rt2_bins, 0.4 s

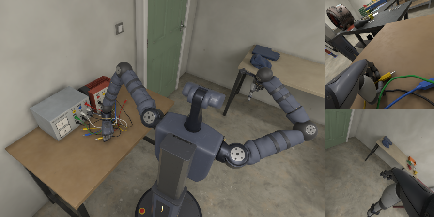R 506 -186 397, 0 0 -100, 100 0 0, 96, tips 15 -12 123, 21 106 124, 4 106 125, -13 107 122, -28 104 102. L 6 563 -4, -15 13 -98, 66 75 0, 5, tips 18 -32 107, 18 -61 108, 6 -43 74, -10 -40 66, -22 -39 59. Base. Camera -583 -149 1107, 66 32 -68, 49 -87 7

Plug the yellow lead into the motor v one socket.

0 128 128 128 128 128 128 0 128 128 128 128 128 128 128 128 128 128 128 128 128 128 128 128 129 127 128 128 128 255 128 124 128 129 133 128 128 128 128 128 128 128 128 128 128 128 128 128
